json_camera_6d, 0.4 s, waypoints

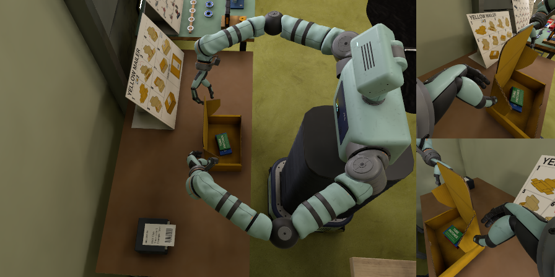R -6 -157 1384, 46 79 40, -86 51 -2, 30, tips 13 18 104, 18 61 105, 4 60 105. L -14 67 1276, 50 -18 85, 83 40 -40, 30, tips 13 -18 104, 18 -61 105, 3 -61 105. Base. Camera 2183, -4 -42 -90
{"right": {"position": [-0.006, -0.157, 1.384], "rotation": [0.220, 0.331, -0.918, -0.858, 0.513, -0.021], "gripper": 0.030, "thumb": [0.013, 0.018, 0.104], "index": [0.018, 0.061, 0.105], "middle": [0.004, 0.060, 0.105]}, "left": {"position": [-0.014, 0.067, 1.276], "rotation": [0.264, -0.901, -0.343, 0.826, 0.395, -0.402], "gripper": 0.030, "thumb": [0.013, -0.018, 0.104], "index": [0.018, -0.061, 0.105], "middle": [0.003, -0.061, 0.105]}, "base": [0.000, 0.000, 0.000]}

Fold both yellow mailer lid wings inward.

{"right": {"position": [0.002, -0.141, 1.383], "rotation": [0.214, 0.324, -0.922, -0.862, 0.507, -0.022], "gripper": 0.030, "thumb": [0.013, 0.017, 0.104], "index": [0.018, 0.061, 0.105], "middle": [0.004, 0.060, 0.105]}, "left": {"position": [-0.006, 0.057, 1.289], "rotation": [0.255, -0.905, -0.342, 0.832, 0.385, -0.399], "gripper": 0.030, "thumb": [0.012, -0.018, 0.104], "index": [0.018, -0.061, 0.105], "middle": [0.003, -0.061, 0.105]}, "base": [0.000, 0.000, 0.000]}
